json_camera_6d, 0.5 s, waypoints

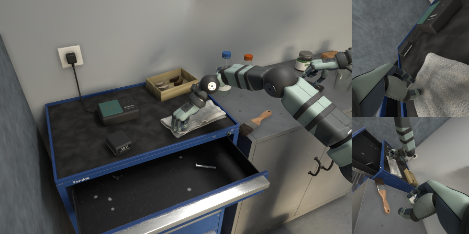R 505 -132 1051, -31 70 64, -92 -39 -1, 18, tips 13 18 104, 13 61 106, 5 37 63, -8 34 55. L 13 45 1029, -10 82 56, 85 -22 47, 10, tips 13 -23 105, 13 -55 106, 5 -37 63, -8 -34 56. Camera 806, 0 -79 -61
{"right": {"position": [0.505, -0.132, 1.051], "rotation": [-0.245, 0.592, -0.768, -0.920, -0.393, -0.009], "gripper": 0.018, "thumb": [0.013, 0.018, 0.104], "index": [0.013, 0.061, 0.106], "middle": [0.005, 0.037, 0.063], "ring": [-0.008, 0.034, 0.055]}, "left": {"position": [0.013, 0.045, 1.029], "rotation": [-0.514, -0.521, 0.681, 0.852, -0.220, 0.475], "gripper": 0.010, "thumb": [0.013, -0.023, 0.105], "index": [0.013, -0.055, 0.106], "middle": [0.005, -0.037, 0.063], "ring": [-0.008, -0.034, 0.056]}}

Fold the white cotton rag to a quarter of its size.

{"right": {"position": [0.504, -0.132, 1.051], "rotation": [-0.245, 0.592, -0.768, -0.920, -0.393, -0.010], "gripper": 0.018, "thumb": [0.013, 0.018, 0.104], "index": [0.013, 0.061, 0.105], "middle": [0.005, 0.037, 0.062], "ring": [-0.008, 0.034, 0.056]}, "left": {"position": [0.020, 0.043, 1.034], "rotation": [-0.515, -0.519, 0.682, 0.852, -0.220, 0.475], "gripper": 0.000, "thumb": [0.013, -0.031, 0.105], "index": [0.014, -0.042, 0.105], "middle": [0.005, -0.037, 0.063], "ring": [-0.008, -0.034, 0.056]}}
